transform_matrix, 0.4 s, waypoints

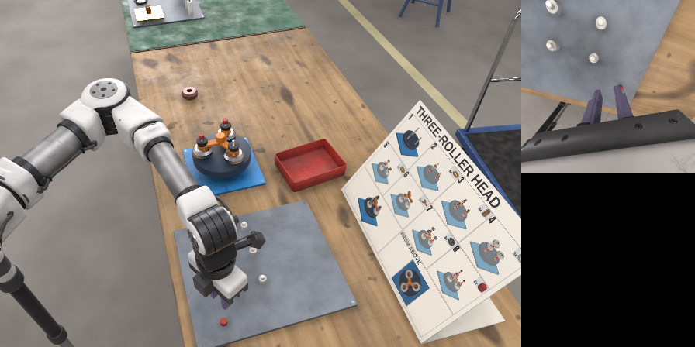R 639 30 56, 0 1 -100, 71 -71 -1, 23. Base. Camera 706 -386 842, 2 69 -72, 100 -2 1
matrix: 0.705 0.709 0.000 0.639 0.709 -0.705 0.008 0.030 0.006 -0.006 -1.000 0.056; gripper: 0.023
base: 0.000 0.000 0.000

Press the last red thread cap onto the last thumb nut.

matrix: 0.705 0.709 0.004 0.643 0.709 -0.705 0.005 0.001 0.006 -0.001 -1.000 0.048
